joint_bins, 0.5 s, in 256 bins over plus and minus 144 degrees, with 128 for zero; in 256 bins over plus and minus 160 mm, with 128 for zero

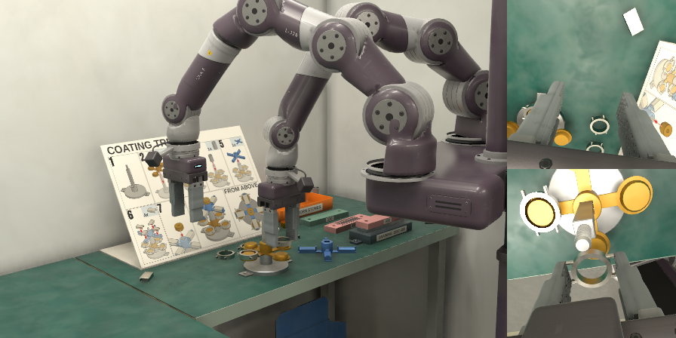R joints -50 43 21 84 -1 31 62, 342 150 86, 1 0 -100, -19 -98 0, 48. L joints 9 42 13 86 0 40 -111, 509 262 141, 0 0 -100, 98 -21 0, 56. Torso joints 727. Base. Camera -443 1281 519, 59 -78 -20, -80 -60 -3

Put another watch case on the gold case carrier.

129 129 128 128 128 127 128 103 128 128 128 128 128 128 128 152 128 128 128 128
